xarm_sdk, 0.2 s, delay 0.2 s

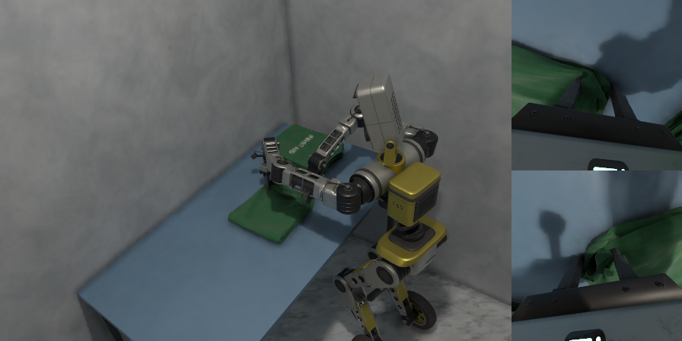R 368 126 19, 12 18 -98, -20 97 16, 53. L 574 171 19, -8 15 -99, 20 -97 -16, 53. Base. Camera -780 1134 1404, 66 -43 -61, -62 -77 -13
right.set_servo_cartesian([367.5, 126.1, 19.3, 170.9, 8.5, -169.7])
right.set_gripper_position(412)
left.set_servo_cartesian([573.6, 171.3, 19.3, -170.8, 2.7, 11.9])
left.set_gripper_position(409)
base.move(0.0, 0.0, 0.0)

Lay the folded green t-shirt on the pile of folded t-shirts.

right.set_servo_cartesian([366.9, 132.3, 19.6, 168.9, 8.6, -170.0])
right.set_gripper_position(312)
left.set_servo_cartesian([572.6, 176.9, 19.0, -168.3, 2.7, 12.0])
left.set_gripper_position(302)
base.move(0.2, 0.0, 0.0)
